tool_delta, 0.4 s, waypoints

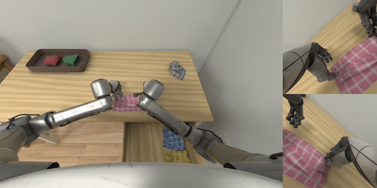R 35 638 421, 0 100 -1, -6 1 100, 0, tips 17 42 135, 27 54 136, 7 55 136, -11 52 132. L -152 637 425, 0 100 0, -12 0 -99, 44, tips 14 -21 134, 25 -81 136, 7 -80 136, -11 -81 132. Base. Head 0 56. Camera 1519, 0 83 56, 100 0 0

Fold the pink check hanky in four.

R500500500t502519493i496489496m499493496r500500500 L503497501500500500499t500499501i500500500m500500500r500499500 B500500500
